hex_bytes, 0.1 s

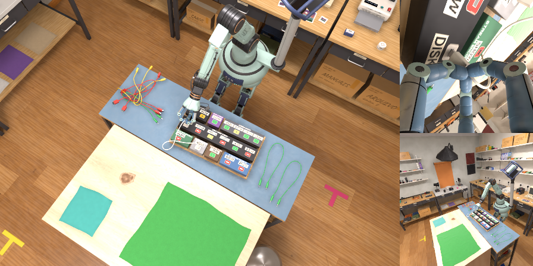R -51 1539 696, -33 69 -64, -32 -72 -61, 1, tips 0 -6 131, 9 4 133, -8 4 133. Base. Camera 1626, 2 92 38, 100 -2 0

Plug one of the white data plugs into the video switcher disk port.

8017E6816800800800FFF8008008007F37F77F58137FE7F6800800800
